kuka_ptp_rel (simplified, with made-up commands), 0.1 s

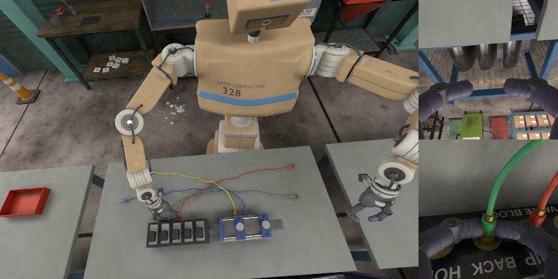R joints 78 34 -122 57 -26 13 27, 538 -324 30, 33 26 -91, -17 96 21, 7, tips 0 -12 129, 0 12 129. L joints 101 51 -97 93 -73 -13 47, 519 381 257, 44 5 -90, -11 99 0, 29, tips 0 23 130, 0 -22 131. Torso joints 521. Base. Camera 638 -77 963, -50 -9 -86, -8 100 -6

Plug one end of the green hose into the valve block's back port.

R: PTP_REL {A1 0.21, A2 1.14, A3 0.14, A4 2.12, A5 0.04, A6 -1.18, A7 -0.01}
R: GRIP(0.0)
L: PTP_REL {A1 0.03, A2 0.10, A3 0.03, A4 0.20, A5 -0.05, A6 -0.04, A7 0.10}
L: GRIP(28.7)
